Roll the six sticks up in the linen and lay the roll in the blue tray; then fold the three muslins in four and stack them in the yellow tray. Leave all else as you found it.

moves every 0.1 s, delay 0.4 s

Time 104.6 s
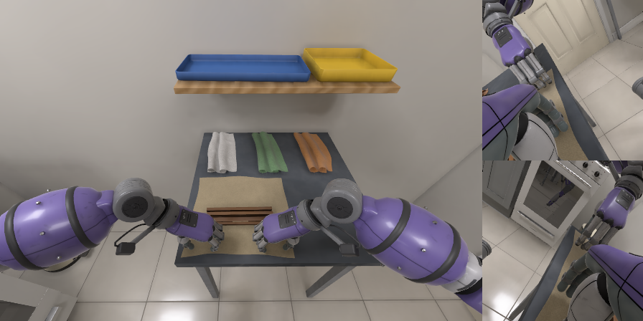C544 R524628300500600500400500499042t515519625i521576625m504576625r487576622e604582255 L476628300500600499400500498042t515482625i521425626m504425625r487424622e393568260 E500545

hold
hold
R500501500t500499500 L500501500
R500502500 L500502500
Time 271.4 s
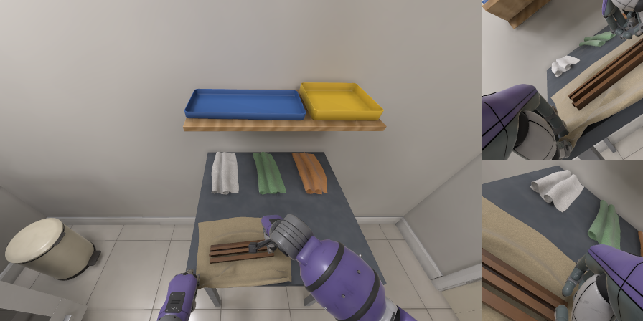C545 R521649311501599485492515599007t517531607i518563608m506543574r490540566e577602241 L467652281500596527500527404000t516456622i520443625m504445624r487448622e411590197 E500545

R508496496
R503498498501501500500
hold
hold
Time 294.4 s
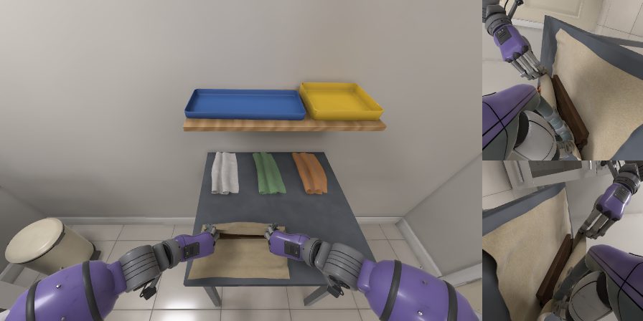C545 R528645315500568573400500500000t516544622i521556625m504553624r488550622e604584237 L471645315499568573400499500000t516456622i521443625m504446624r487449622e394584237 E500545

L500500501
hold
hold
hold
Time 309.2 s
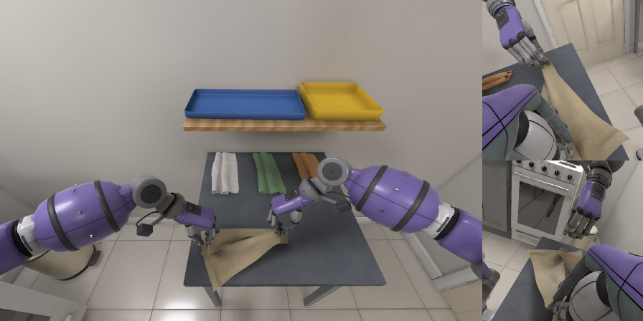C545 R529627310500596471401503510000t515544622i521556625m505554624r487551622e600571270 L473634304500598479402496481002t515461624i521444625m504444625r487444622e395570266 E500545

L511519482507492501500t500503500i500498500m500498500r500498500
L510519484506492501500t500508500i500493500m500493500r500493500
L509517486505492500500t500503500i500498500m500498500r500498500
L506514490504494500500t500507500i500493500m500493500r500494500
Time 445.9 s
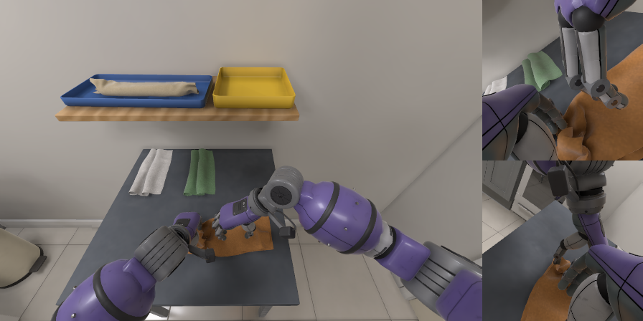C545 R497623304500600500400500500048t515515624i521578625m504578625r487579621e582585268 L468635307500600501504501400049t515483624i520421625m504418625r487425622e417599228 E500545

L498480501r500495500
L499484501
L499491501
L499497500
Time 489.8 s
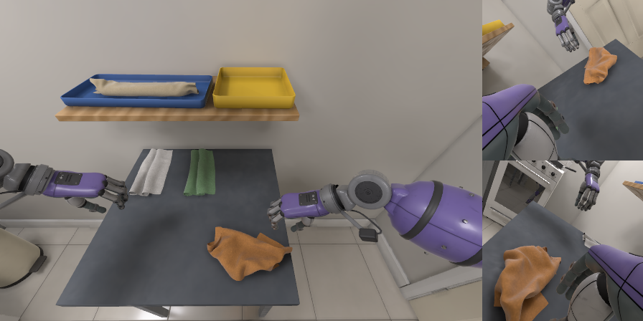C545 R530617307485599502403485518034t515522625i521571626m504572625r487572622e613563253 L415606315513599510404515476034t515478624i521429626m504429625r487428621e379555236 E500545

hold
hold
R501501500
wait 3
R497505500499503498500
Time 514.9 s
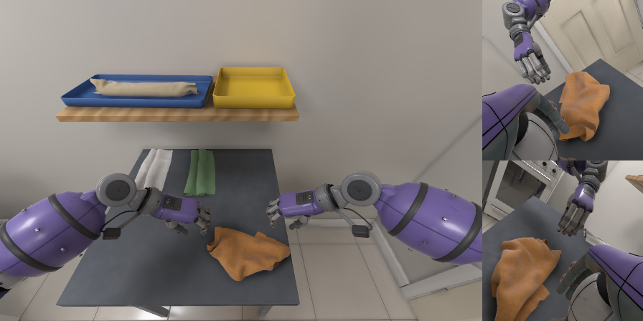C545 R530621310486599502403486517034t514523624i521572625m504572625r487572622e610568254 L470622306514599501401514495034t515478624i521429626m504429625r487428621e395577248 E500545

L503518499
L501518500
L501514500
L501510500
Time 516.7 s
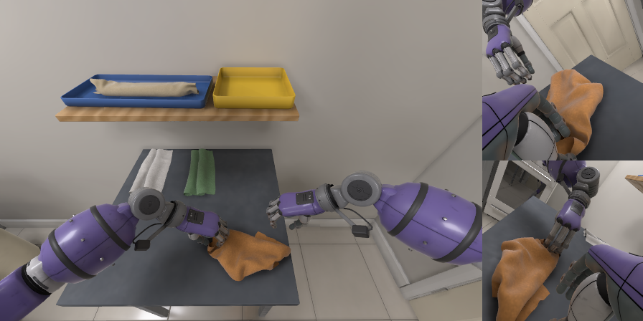C545 R530621310486599502403486517034t514523624i521572625m504572625r487572622e610568254 L480634304514599500401514500020t516469623i521436624m504433625r487436621e404585250 E500545

Lt500495499i500505499m500504500r500504500
Li500505499r500504500
Lt501494498i500506498m500504499r500504500
L501500500t501494498i500507498m500503499
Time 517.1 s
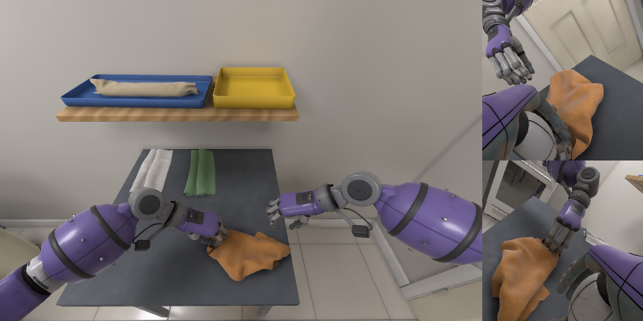C545 R530621310486599502403486517034t514523624i521572625m504572625r487572622e610568254 L480634304514599500401514500000t517456620i520444623m504439624r487439621e404585250 E500545

Lt501493498r500502500
Li499507498m500502500r500502500
Lt501493497i499508497m500502500
Lt501492497i499509497m500502500r500502500
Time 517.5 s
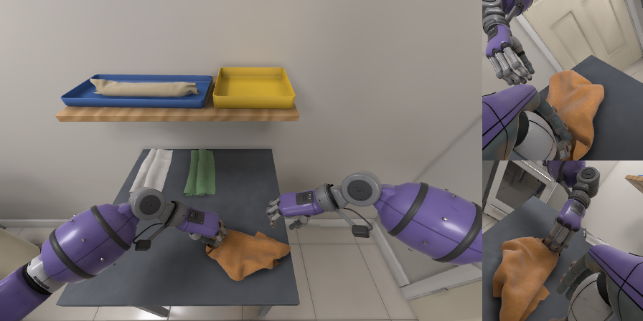C545 R530621310486599502403486517034t514523624i521572625m504572625r487572622e610568254 L480634304514599500401514500000t516455620i521445623m504442624r487443621e404585250 E500545

L501501500
hold
Lt502491497i500510497m500502500r500501500
hold
Lr500502500
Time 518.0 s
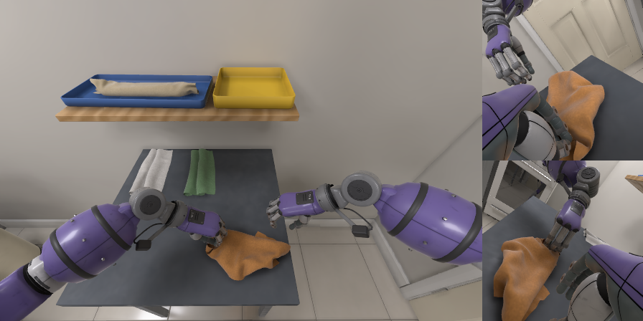C545 R530621310486599502403486517034t514523624i521572625m504572625r487572622e610568254 L481634304514599500401514500000t515454621i521445624m504446623r487447621e404585250 E500545

Lt502490496i499511496m500503499
Lr500502500
Lt502489495
hold
L500498500
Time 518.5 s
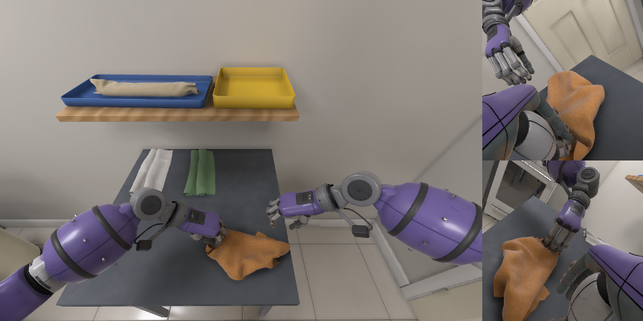C545 R530621310486599502403486517034t514523624i521572625m504572625r487572622e610568254 L481634304514599500401514500000t515454621i522446625m504447624r487449622e404585251 E500545

L500495500
L499490500
L499485500
L499481500
L499480500
L500481500t500505503i499503500m500500502r500503500
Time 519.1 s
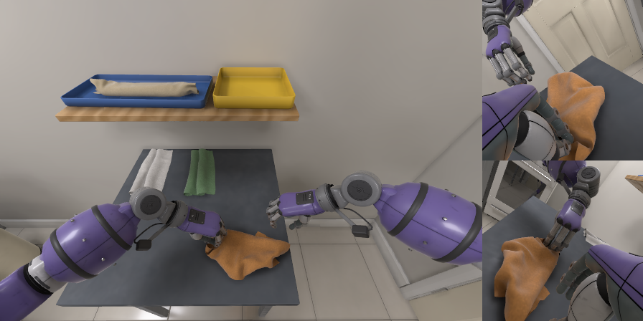C545 R530621310486599502403486517034t514523624i521572625m504572625r487572622e610568254 L481633304514599500401514500000t515454621i522447625m504448623r487450622e404585251 E500545

L500485500t500504503m500502502r500501500
L499490500t500502502r500498500
L499495501t501495498i499506498m500501499
Lt501486495i499510496m500503498
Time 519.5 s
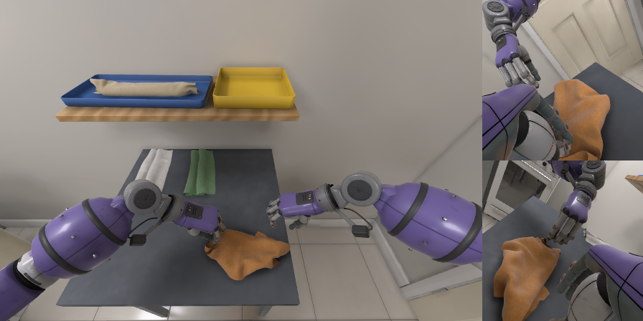C545 R530621310486599502403486517034t514523624i521572625m504572625r487572622e610568254 L480627304514599500401514500000t515454621i522447625m504448623r487450622e402583252 E500545

Lt502481492i499514495m500505497
hold
Lt503484493i498513495
L500501500t502491496i498507497m501501499r500498500
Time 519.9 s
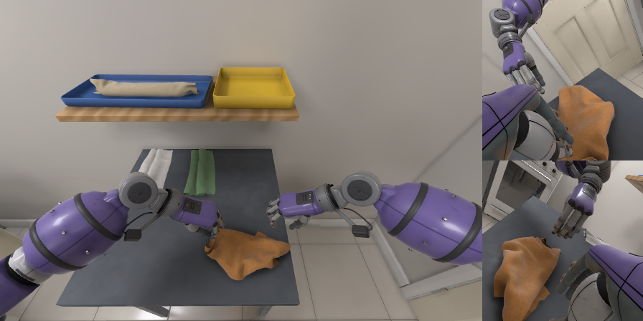C545 R530621310486599502403486517034t514523624i521572625m504572625r487572622e610568254 L480621304514599500401514500000t515458624i521448626m504449625r487450622e401581253 E500545

L500502500500500501500t501501500i499500499m500497500r500497500
L500504500500500502500t501511501i500491500m500492500r501492500
L499505500500500503500t501506501i500497499m500496500r500496500
L499505499500500503500t501510501i500493500m500492501r500493500
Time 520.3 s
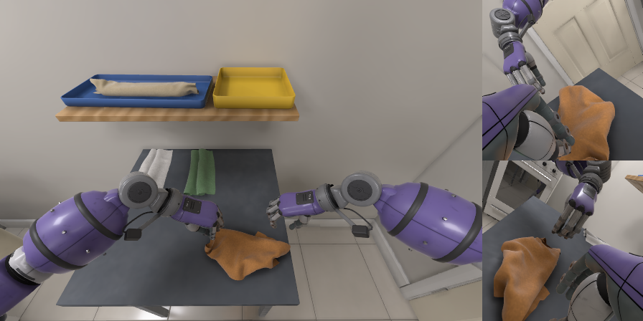C545 R530621310486599502403486517034t514523624i521572625m504572625r487572622e610568254 L480621304514599500401514500000t514455623i522449626m504450624r487449622e401582253 E500545

L499505499500500502500t500504501i500497500m500496501r500497500
L499505500500500502500t500508500i500492500m500492500r500492500
L499506500500500503500t500503500i500497500m500497500r500497500
L499505500500500503500t500507500i500493500m500493500r500493500
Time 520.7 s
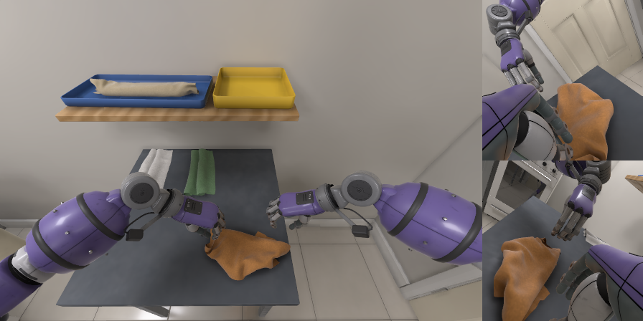C545 R530621310486599502403486517034t514523624i521572625m504572625r487572622e610568254 L480623304511599500401511500004t515462624i521443626m504444624r488443622e401582253 E500545

L499505500500500502500t500503500i500498500m500498500r500498500
L499506500500500502500t500507500i500493500m500493500r500493500
L500508500500500502500t500511500i500489500m500489500r500490500
L500510500500500502500t500511500r500490500
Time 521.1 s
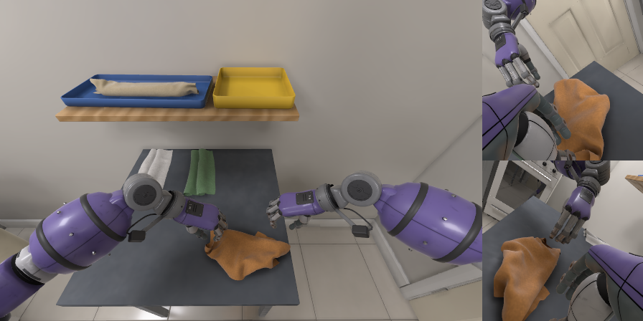C545 R530621310486599502403486517034t514523624i521572625m504572625r487572622e610568254 L479625304508600500400508500017t515469624i521437625m504437625r487436622e402582253 E500545

L501512500t500507500i500494500
L501515500
L501515500
L500513500
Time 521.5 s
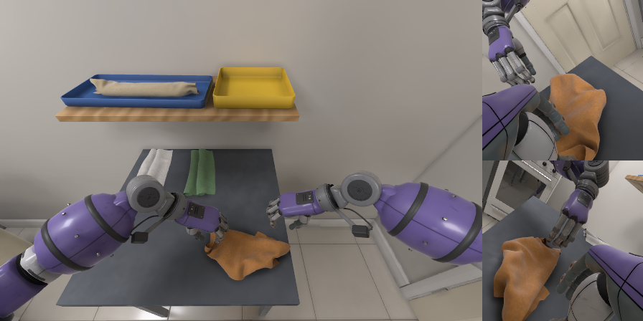C545 R530621310486599502403486517034t514523624i521572625m504572625r487572622e610568254 L479628304504600500400504500033t515477624i521429625m504429625r487428622e403583254 E500545

L500509500
hold
hold
hold
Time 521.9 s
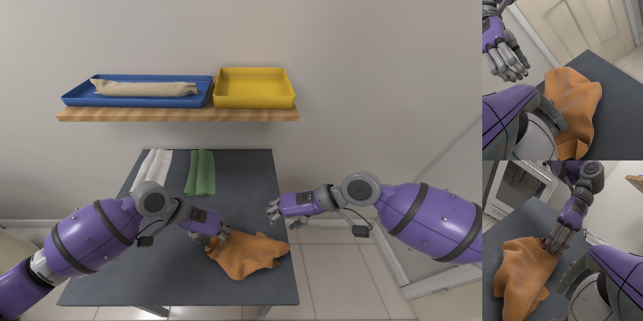C545 R530621310486599502403486517034t514523624i521572625m504572625r487572622e610568254 L479633304504600500400504500046t515484624i521423625m504423625r487422622e404584253 E500545

Lt500498500i500501500m500501500r500501500
Lt500496500i500502500r500506500
L501501500t501491499i500505500m500502500
Lt501483497i500509498m500504499
L502501499t502474494i499514497m500508498r500503500
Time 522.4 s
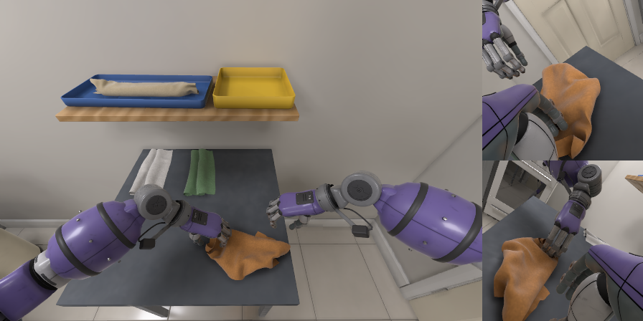C545 R530621310486599502403486517034t514523624i521572625m504572625r487572622e610568254 L479635304503600500400503500046t515484624i521423625m504423625r487422622e405585253 E500545

Lt499504501i500498501m500501501r500501500
Lr500498500
Lt499513503i500495501m500500501r500499500
hold
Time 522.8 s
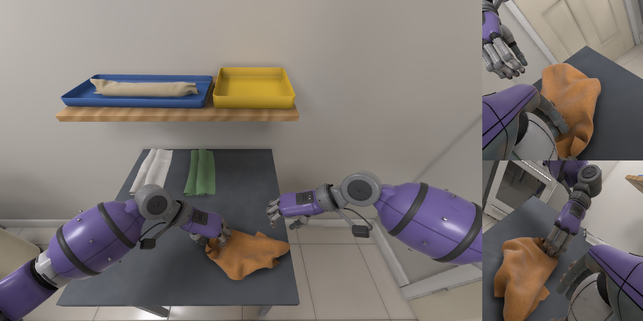C545 R530621310486599502403486517034t514523624i521572625m504572625r487572622e610568254 L480636304503600500400503500028t516472623i521431624m504426624r487428622e405585253 E500545

L500501501t500500501i500502500r500501500
Lt500498500i500501500r500505500
L501501500t500493499i500504500m500502500r500506500
Lt500487497i500507498m500504499r500505500
Lt501480494i500511497m500506498r500503500
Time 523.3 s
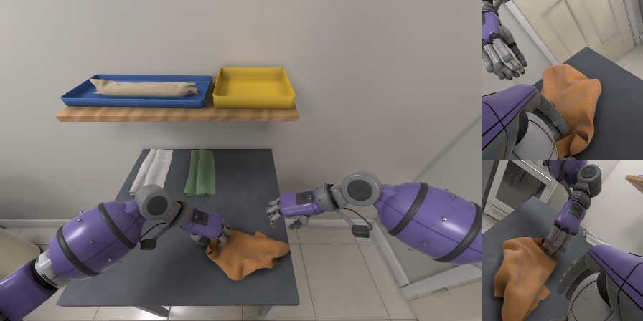C545 R530621310486599502403486517034t514523624i521572625m504572625r487572622e610568254 L480635304504600500400504500032t515476624i521429625m504429625r487428622e405585253 E500545

Lm500505499r500503500
Lt502486495i500508498m500506499
L501500500i500506499r500502500
Lt501490497i500508498m500505499r500503500
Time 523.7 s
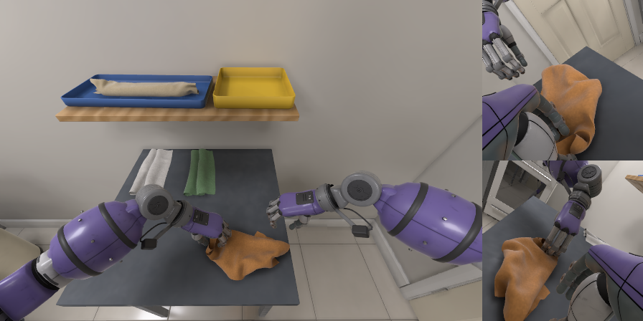C545 R530621310486599502403486517034t514523624i521572625m504572625r487572622e610568254 L480635304503600500400503500023t515470623i521433625m504431625r487434622e405585253 E500545

L501500500r500503500
Li499509497m500504499r500503500
L501500500t501490496i499510497m500504499r500503500
Li499511497m500504499
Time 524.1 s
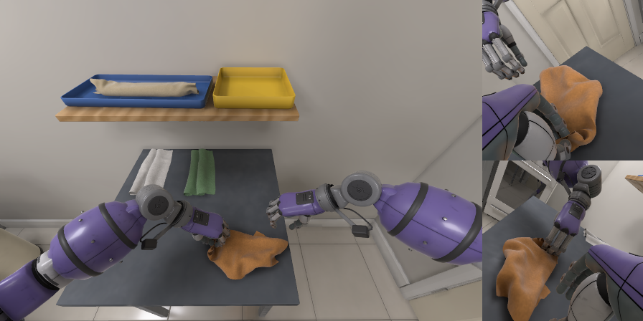C545 R530621310486599502403486517034t514523624i521572625m504572625r487572622e610568254 L480636304504600500400504500001t517455619i521441623m504438623r487437622e405585253 E500545

L501500500t501487494i500513496m501505499r500502500
Lt501486494r500502500
L501500500t501485493i499513495m500505499
Li499514495
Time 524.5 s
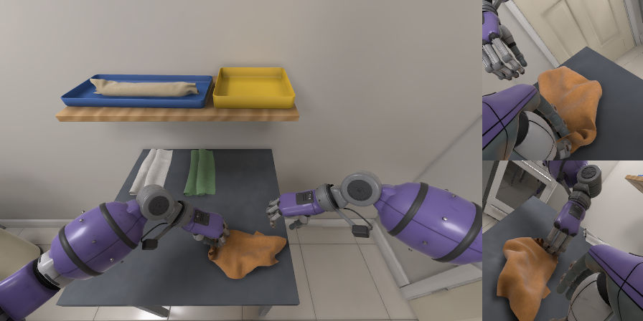C545 R530621310486599502403486517034t514523624i521572625m504572625r487572622e610568254 L481636304504600500400504500000t517455620i521440624m504440623r487441622e405585253 E500545

L501501500t501484493m500505498r500501500
Li499515495
Lm501505498r500502500
Lt501483492
Li499516494m500506498
hold
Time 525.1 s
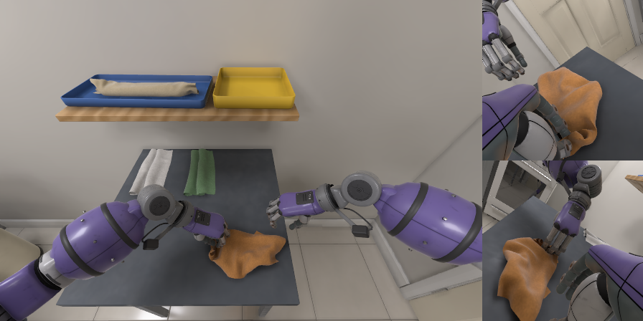C545 R530621310486599502403486517034t514523624i521572625m504572625r487572622e610568254 L481636304504600500400504500000t517455621i522441625m504443624r487444622e406586253 E500545

hold
L500501500t502482492r500501500
hold
L500497500i500517494
L501492500t502481491m501506497
L501485501r500501500
L501480501m500507498
L501477500
L502478499i498518493
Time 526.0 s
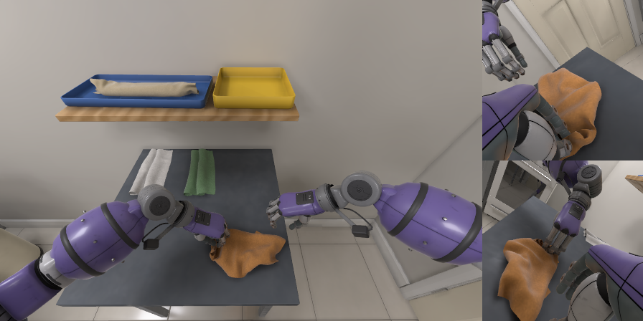C545 R530621310486599502403486517034t514523624i521572625m504572625r487572622e610568254 L481635304504600500400504500000t517455621i520440625m504443624r487446622e406585253 E500545

L502481500t501481491r500501500
L501486500m501504498
L501492500i497519492r500501500
L500497500r500501500
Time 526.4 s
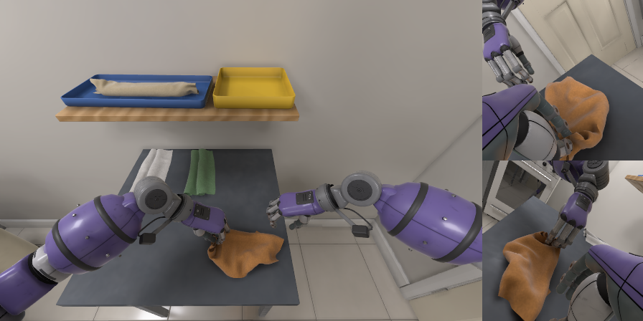C545 R530621310486599502403486517034t514523624i521572625m504572625r487572622e610568254 L482629304504600500400504500000t518454621i522441626m504445624r487447622e405584255 E500545

hold
hold
hold
R502499499500500501500 L501493500500499498500
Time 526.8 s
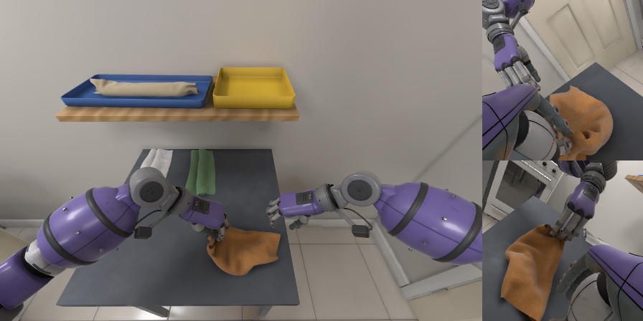C545 R530621310486599502403486517034t514523624i521572625m504572625r487572622e610568254 L482621304504600500400504500000t518453621i523440626m504447624r487448622e404582256 E500545

R503499499501501503500 L503485500500499496500
R505498498501501505500 L504476500500498493500
R507498497501501506500 L505470499500497491500
R507497497501502506500 L505467499500497490500
R507498496501502506500 L505467499501497490500
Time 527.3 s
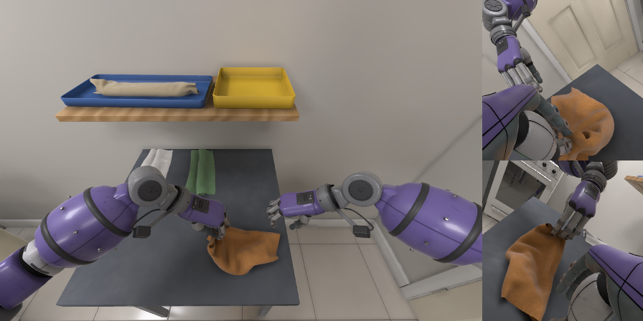C545 R531621310485599502403485517034t514523624i521572625m504572625r487572622e610568253 L483619304505600500400505499000t517453621i523440626m504447624r487449622e404582256 E500545

R507497497502501506500 L505466499501497490500
R507498497502501506500 L505467499500497490500
R507498497501502507500 L504467499500497490500t501482491
R507498496501502507500 L502466499501497490500
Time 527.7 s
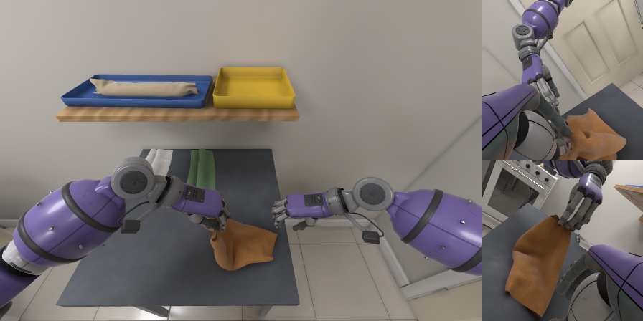C545 R533620309477597504405477519034t514523624i521572625m504572625r487572622e613567249 L485607303518598501402518496000t517453621i523440626m504447624r487449622e401580256 E500545

R507497497501501506500 L500467499501497490500
R506498497501501506500 L499467500501497490500
R507498497501502507500 L499466500501497490500
R507498497502502507500 L499467500501497490500
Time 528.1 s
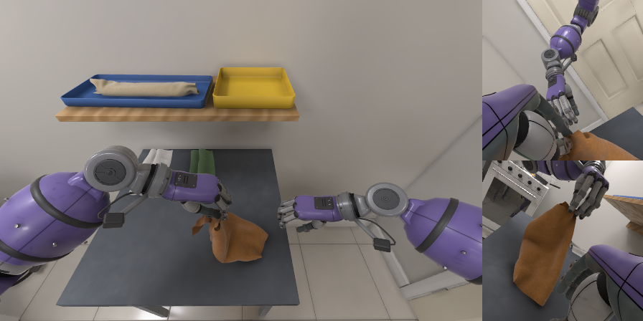C545 R536619308468594507408467521034t514523624i521572625m504572625r487572622e615565244 L488592303532595503406532492000t517453621i523440626m504447624r487449622e399578255 E500545

R507498497502501506500 L499467500501497490500
R507498497501501506500 L499468500501498490500
R505498497501501505500e503497494 L499474500501498492500
R504499498501501504500 L499481500501498494500
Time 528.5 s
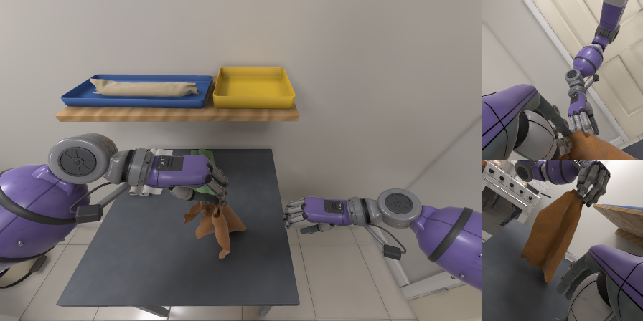C545 R538617306459591510412458522034t514523624i521572625m504572625r487572622e617565240 L488578303545589506411545488000t517453621i523440626m504447624r487449622e397577253 E500545

R502499499 L500489500
hold
L500500500
hold
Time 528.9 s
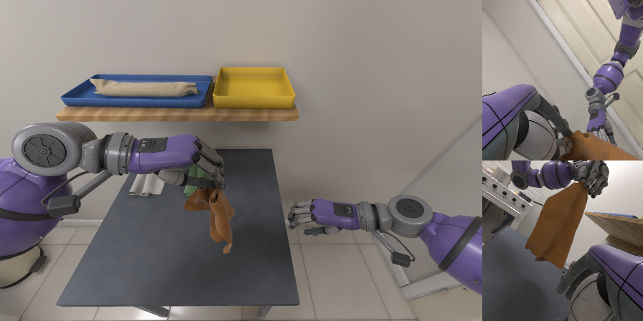C545 R540616305453587512416451522034t514523624i521572625m504572625r487572622e618564236 L488566303555583509418556486000t517452621i523440626m504447624r487449622e396576253 E500545

hold
hold
hold
hold
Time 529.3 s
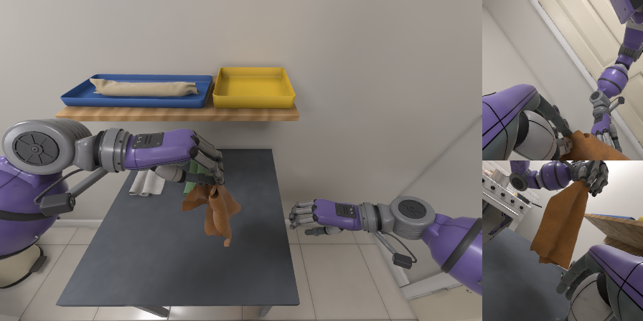C545 R541616305452587513416450523034t514523624i521572625m504572625r487572622e618564235 L488564303556582510419557486000t517452621i523440626m504447624r487449622e395575253 E500545

hold
hold
hold
hold
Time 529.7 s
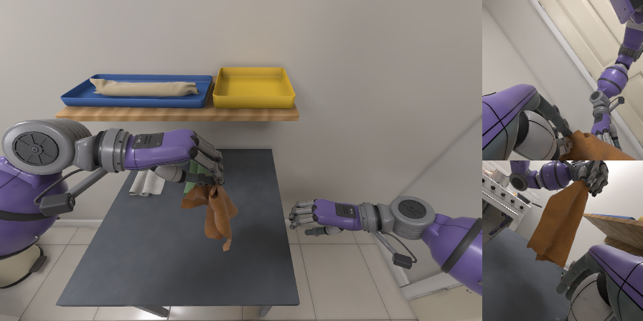C545 R541616305452587513416450523034t514523624i521572625m504572625r487572622e618564235 L488564303556582510419557486000t517452621i523440626m504447624r487449622e395575253 E500545

hold
hold
hold
hold
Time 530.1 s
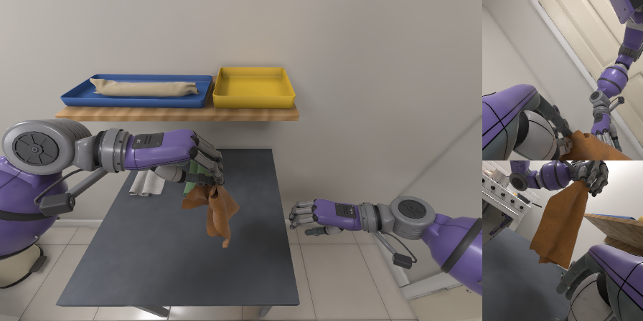C545 R541616305452587513416450523034t514523624i521572625m504572625r487572622e618564235 L488564303556582510419557486000t517452621i523440626m504447624r487449622e395575253 E500545

hold
hold
hold
hold
